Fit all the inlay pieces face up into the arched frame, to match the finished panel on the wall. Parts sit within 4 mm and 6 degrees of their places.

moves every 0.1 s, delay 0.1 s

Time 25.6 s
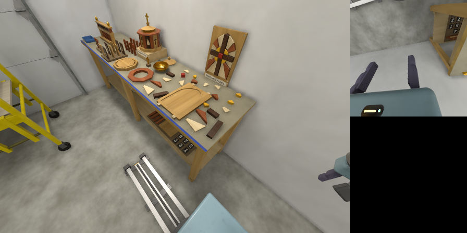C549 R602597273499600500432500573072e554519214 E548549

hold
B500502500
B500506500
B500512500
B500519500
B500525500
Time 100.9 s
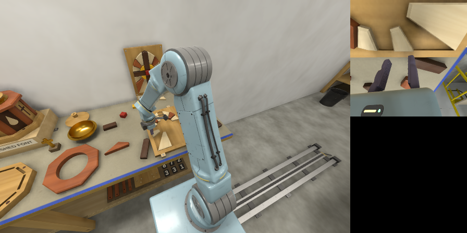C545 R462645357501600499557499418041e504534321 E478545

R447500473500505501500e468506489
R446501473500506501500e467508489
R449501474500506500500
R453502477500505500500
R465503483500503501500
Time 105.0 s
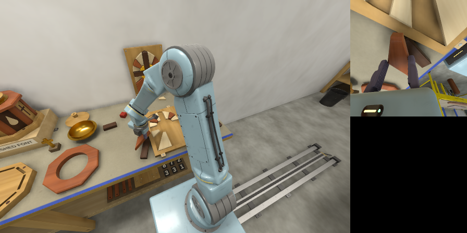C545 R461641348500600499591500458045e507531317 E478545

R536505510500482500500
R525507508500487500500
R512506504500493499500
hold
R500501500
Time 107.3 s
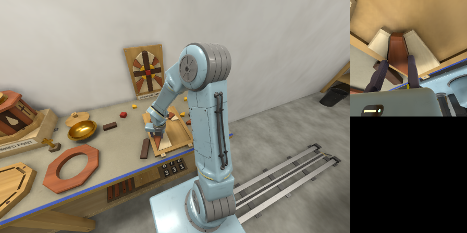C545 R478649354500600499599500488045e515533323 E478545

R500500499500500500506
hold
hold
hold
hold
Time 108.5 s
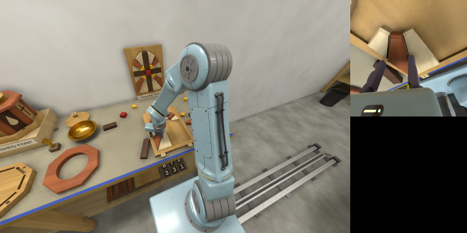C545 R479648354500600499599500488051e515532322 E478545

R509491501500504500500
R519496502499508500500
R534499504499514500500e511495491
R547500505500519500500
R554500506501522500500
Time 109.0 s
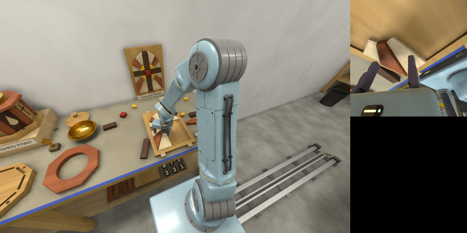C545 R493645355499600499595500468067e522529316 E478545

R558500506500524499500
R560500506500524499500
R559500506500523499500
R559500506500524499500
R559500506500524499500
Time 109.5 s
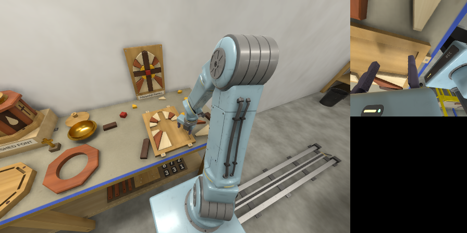C545 R521645358500600499574500433067e531527313 E478545

R557501506500523499500
R552503505500521500500
R540505504500516500500
R526507503500510499500
R512506502500505499500
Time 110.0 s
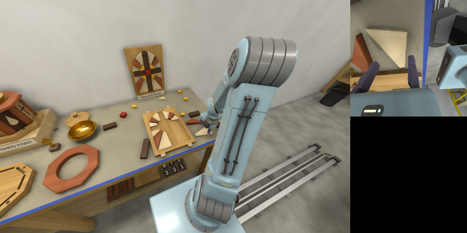C545 R548647361500600499544499410067e542529316 E478545

hold
R501501500
hold
hold
hold
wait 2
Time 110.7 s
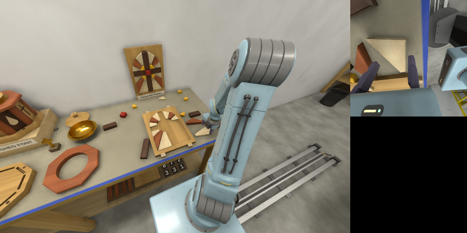C545 R550648362500600499542499409067e542529317 E478545

hold
R496502500
R493505499
R492508499
R493511499
R495513500
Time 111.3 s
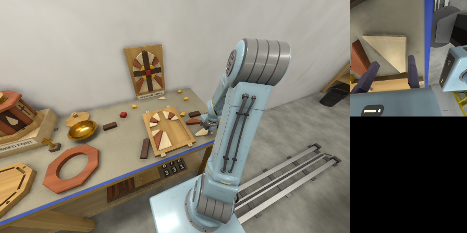C545 R547651361500600499542499409067e541531319 E478545

R498513500
R500509500
R500506500501500501482
hold
R500500500500500500500
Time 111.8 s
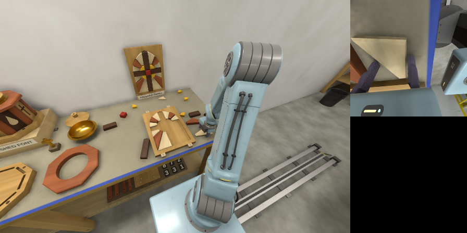C545 R546655361499600500542500409067e542533323 E478545

hold
hold
hold
hold
hold
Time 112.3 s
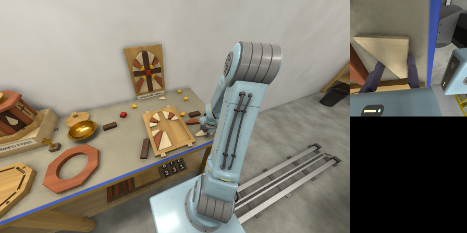C545 R546655361500600499542500409053e542532323 E478545

R500500500500500500495
R500496500
R499491500500501500500
R492482499500506500500
R484476498500513500500
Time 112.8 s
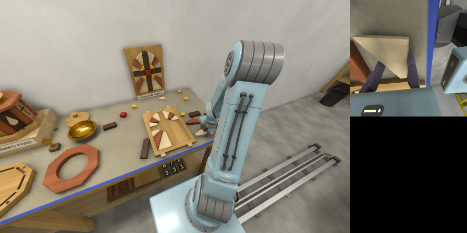C545 R545651361500600499539500408053e540530319 E478545

R472477496500523500500
R462483495500531500500
R456492494500535500500
R456498494500535500500
R456500495500535500500
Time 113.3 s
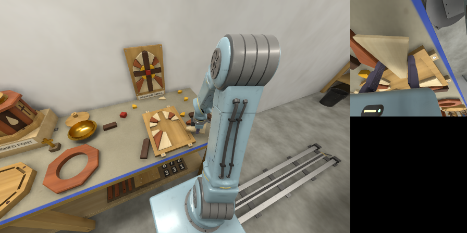C545 R525644358500600500484500401053e528526311 E478545

R455500494500536500500
R456501494500536500500
R457502495500535501500
R463504496500529501500
R474507496500521500500
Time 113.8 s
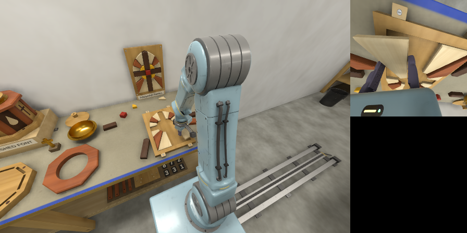C545 R504644355500600500432500427053e518527310 E478545

R486506498500513500500
R495504499
R499502500
hold
R500500500500501500500
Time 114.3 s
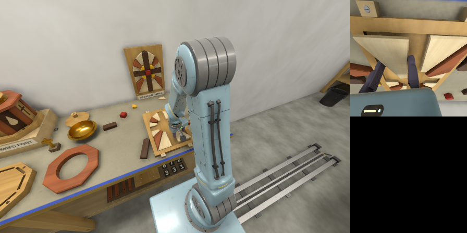C545 R498647355500600500421500439053e512528312 E478545

hold
hold
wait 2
R499501501500499500500
R497503501
R498506501500499500500
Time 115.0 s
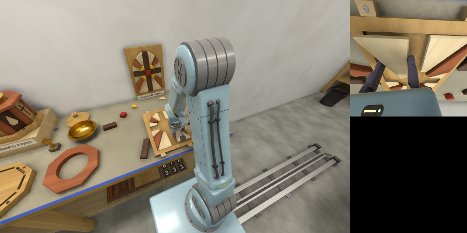C545 R498647355500600500421500439053e512528312 E478545

R499508500
R500508500
R500508500
R501506500
R501504499
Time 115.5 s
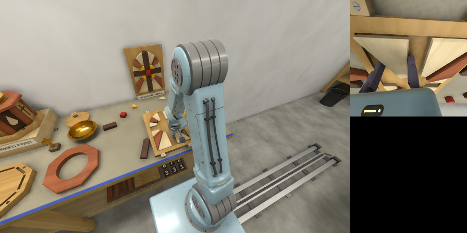C545 R498651355500600499421500438053e511530315 E478545

hold
R501501499500500500510
R501500499500500500507
hold
hold
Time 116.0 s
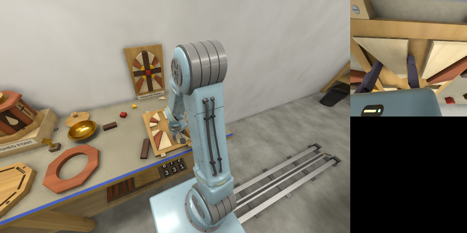C545 R498652354500600500421500438060e510530316 E478545

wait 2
R500497500
R499493499
R499487500
R501482502500499500485
R505485510500494500500
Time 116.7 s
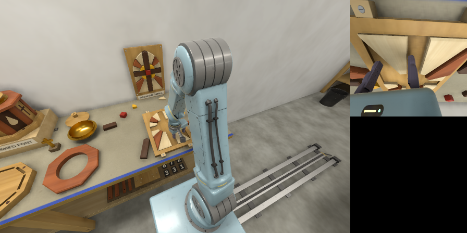C545 R498648354500600500421500438060e512529313 E478545

R509492520500488500500
R515498536500479499500
R521499549500472500500
R524500556499467500500e513515535
R527500560500464500500
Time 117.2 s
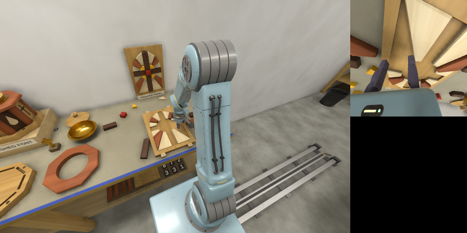C545 R507645376500600499455499411045e518533323 E478545

R525501557500466500500
R524502553500469500500
R518504541501476500500
R511506526501484500500
R505505513500492500500
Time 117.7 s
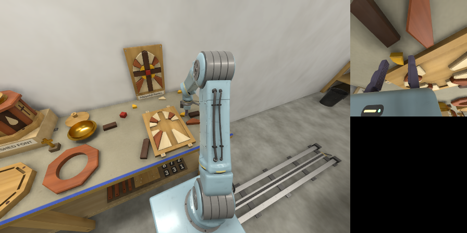C545 R517646400500600499504499400045e526542339 E478545

R502503505500497500500
hold
hold
hold
hold
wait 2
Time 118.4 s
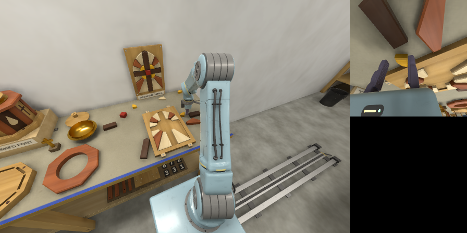C545 R518647401500600499506499400045e527543341 E478545

hold
R497502501
R494504501500499500500
R493505501
R494506501
R496509501
R498510500
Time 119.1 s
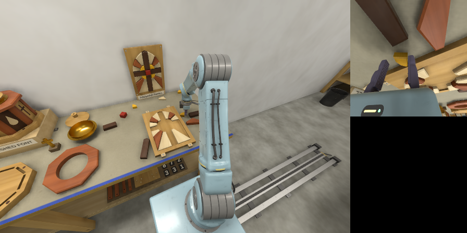C545 R515650402500600499507499400045e525545343 E478545

R500507500
R500504500500500501483
hold
hold
hold
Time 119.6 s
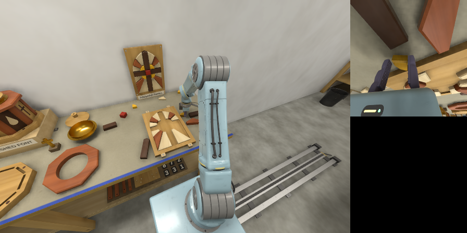C545 R515652402499600499507499400033e526546344 E478545

R500499500
R500496500
R500491500500500500496
R500482500
R498476499500499500500
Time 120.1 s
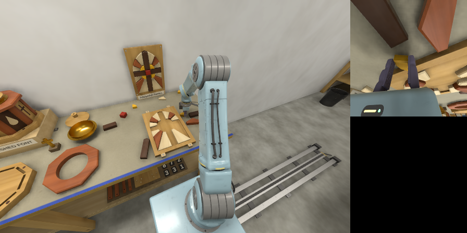C545 R515650402499600499507499400031e526544342 E478545

R492477496500496500500
R484483492500493500500
R471491486500487499500
R461497481500483500500
R454500477500480500500
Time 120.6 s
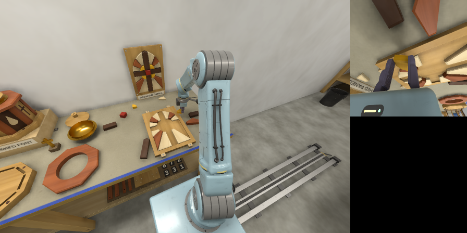C545 R508641398500600499519499402031e524540336 E478545

R453500476500479500500
R453501477500480500500
R458502479500482500500
R467503483500485500500
R478503489500490500500
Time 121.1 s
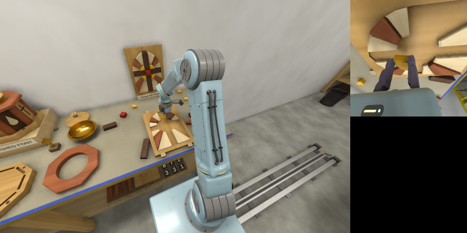C545 R482641385500600500556499417031e514538332 E478545

R489503495
R497502499499499501500
hold
R501500500500500500500
R500500500
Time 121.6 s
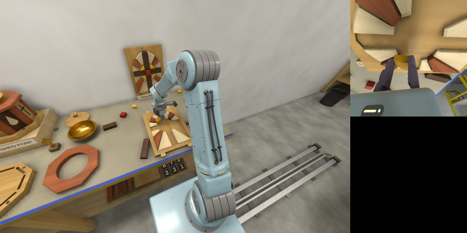C545 R477642383500600499561499421031e513539332 E478545

hold
hold
hold
hold
R501501500501498500500
R502503501501496500500
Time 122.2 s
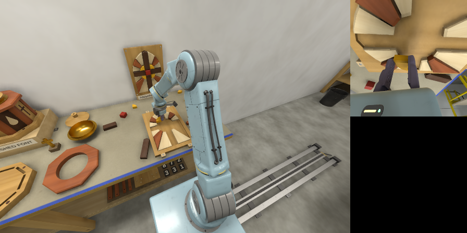C545 R478642383500600499561499421031e513539332 E478545

R502506501500496501500
R501508500
R500509499500500500500
R499509500
R499508500
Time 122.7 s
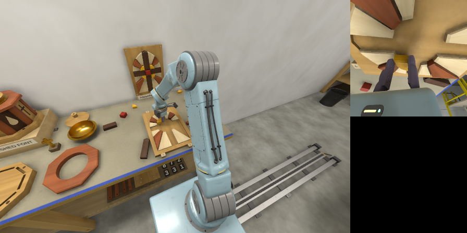C545 R478646383500600500565500424031e513540334 E478545

R500508500
R500506500
R500504501
hold
R499501500500500500510
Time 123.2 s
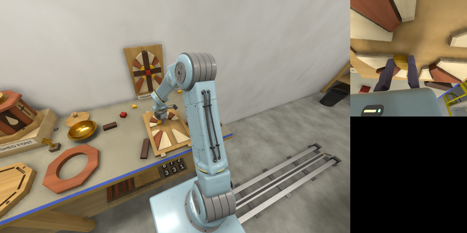C545 R478649383500600500565500424030e512542336 E478545

R499500500500500500507
hold
R500500500
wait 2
R501497499
R501494499
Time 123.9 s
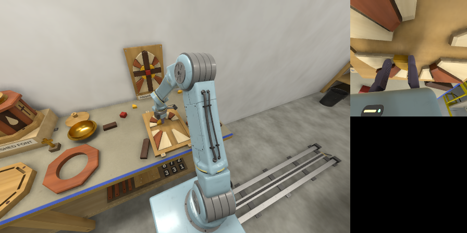C545 R478649383500600500565500424038e512541336 E478545

R498490501
R493487505501501501462
R483490512501503502500
R473495519501505503500
R462499527502507504500
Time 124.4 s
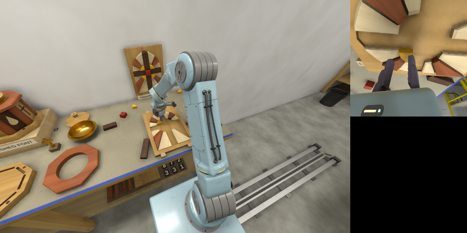C545 R473644387497600501562502422020e510542336 E478545

R455500532502509505500
R452501534502509506500e474524518
R451500535503509507500
R452499533503509506500
R452500535502509506500
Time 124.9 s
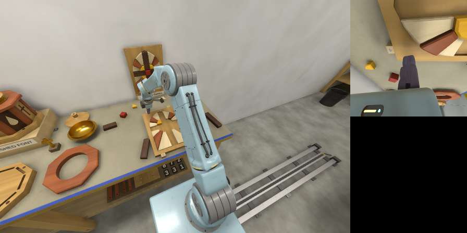C545 R448644404488599506548511413000e496556346 E478545

R451501535502509507500
R453500534502509507500
R458501530501507506500
R464502526501506505500
R469503523501506504500
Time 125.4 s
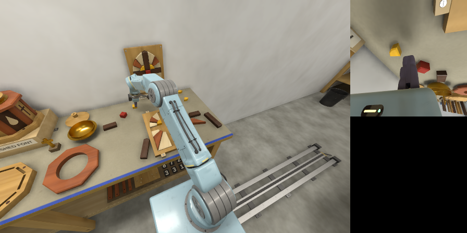C545 R423644421478597510532517407000e482579354 E478545

R476505517501505504500
R484506512501503503500
R492504506
R497503502
hold
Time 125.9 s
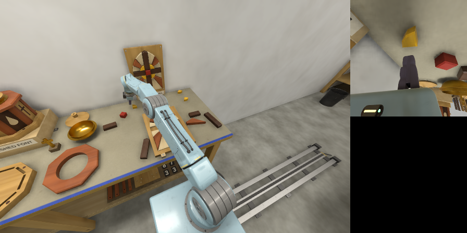C545 R414647428475596513526519405000e476592357 E478545

hold
hold
R500500500
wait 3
R501503502504501495500
R501507503508501491500
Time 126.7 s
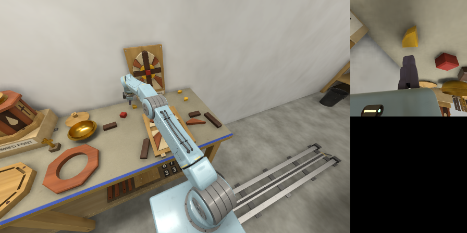C545 R414647428475596514526520406000e475593356 E478545

R499511501506500494500
R500512501
R500510501
R500507500
R502503499
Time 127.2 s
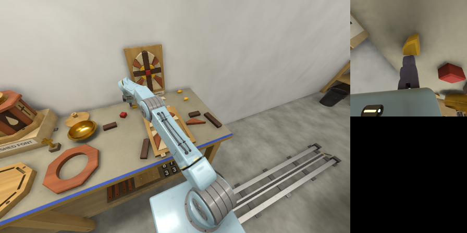C545 R414652429483596521527525407000e473594355 E478545

R506501500499500499500
R513499500497500497500
R521500500496500496500
R527500499495500496500
R529501499494500496500
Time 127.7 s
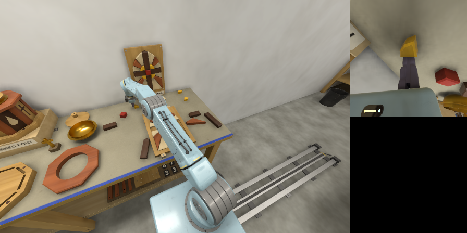C545 R421653429487598516528520406000e476590356 E478545

R529501499494499495500
R529500499494499495500
R527500499494500495500
R525500500495500496500
R516500500497500497500
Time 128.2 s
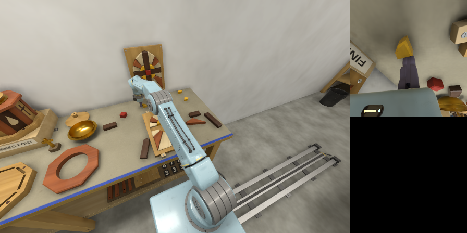C545 R436653429495600505530507405000e482587359 E478545

R509499499
R502493499
R499485499499501500500
R501482498499504500500
R505484495499507499540
